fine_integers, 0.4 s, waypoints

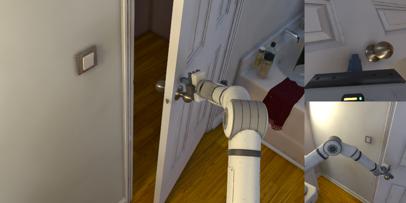R 563 -628 1070, 82 -39 -42, -38 19 -91, 0. Camera 121 337 2016, 36 -60 -72, -83 -56 5
56274,-62826,107020,-11928,19112,-12115,0

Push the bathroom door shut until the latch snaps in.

64440,-62535,106902,-11951,19092,-12128,27
